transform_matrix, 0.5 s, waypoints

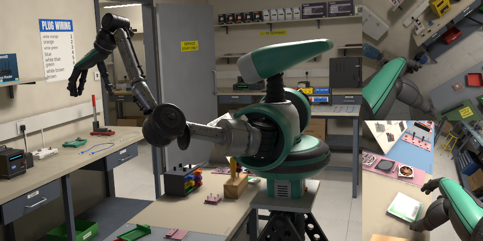R 278 -757 81, 25 -6 -97, -21 -98 0, 79, tips 15 0 125, 23 94 125, 6 94 125, -10 40 66, -21 39 60. L 482 331 624, 0 0 -100, -100 1 0, 96, tips 15 12 123, 21 -106 124, 4 -106 125, -13 -107 122, -28 -104 102. Base. Camera -290 1462 763, 39 -90 -18, -92 -39 -6
right matrix: 0.945 -0.205 0.254 0.278 -0.197 -0.979 -0.058 -0.757 0.260 0.005 -0.966 0.081; gripper: 0.079; thumb: 0.015 0.000 0.125; index: 0.023 0.094 0.125; middle: 0.006 0.094 0.125; ring: -0.010 0.040 0.066; little: -0.021 0.039 0.060
left matrix: -0.009 -1.000 -0.001 0.482 -1.000 0.009 -0.005 0.331 0.005 0.001 -1.000 0.624; gripper: 0.096; thumb: 0.015 0.012 0.123; index: 0.021 -0.106 0.124; middle: 0.004 -0.106 0.125; ring: -0.013 -0.107 0.122; little: -0.028 -0.104 0.102
base: 0.000 0.000 0.000

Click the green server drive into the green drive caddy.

right matrix: 0.942 -0.216 0.256 0.290 -0.206 -0.976 -0.064 -0.761 0.263 0.007 -0.965 0.052; gripper: 0.078; middle: 0.006 0.095 0.125; little: -0.021 0.039 0.059
